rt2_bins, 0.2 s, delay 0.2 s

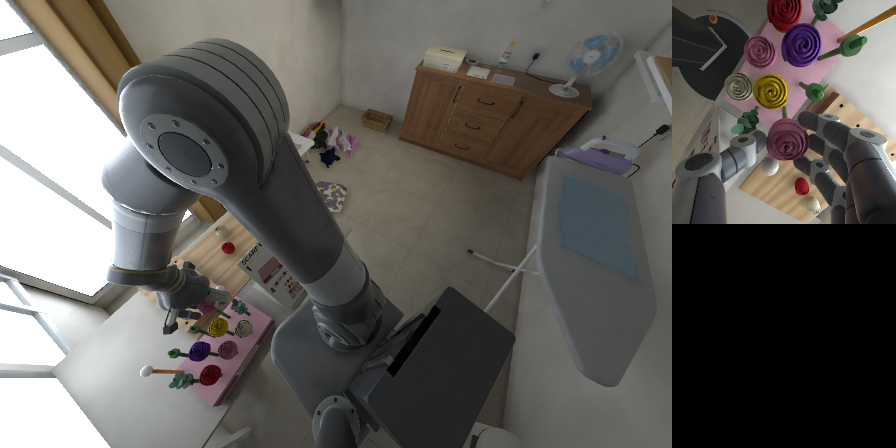R 385 247 1022, 1 1 -100, 66 75 2, 49, tips 0 -34 176, 30 25 178, 0 38 178, -30 24 178. Base. Camera -9 106 1695, 41 -40 -82, -70 -71 0

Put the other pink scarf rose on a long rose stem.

0 128 128 128 128 128 128 163 128 124 128 128 132 128 128 132 128 128 132 128 128 128 128
